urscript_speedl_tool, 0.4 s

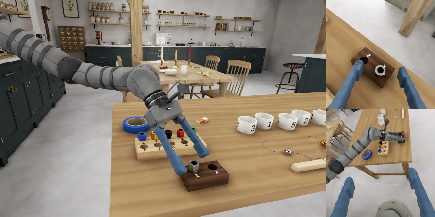R -351 -40 278, 55 66 51, 45 28 -85, 124. L 78 288 406, 52 69 -49, -69 1 -72, 82. Camera 348, 1 35 94, 100 -2 0

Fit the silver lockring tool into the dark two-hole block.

speedl(in_tool([0.000, 0.000, 0.000, 0.00, 0.00, 0.00]), a=5) # right
rq_move(0) # right
speedl(in_tool([0.078, -0.002, -0.200, 0.00, 0.01, 0.00]), a=5) # left
rq_move(1) # left
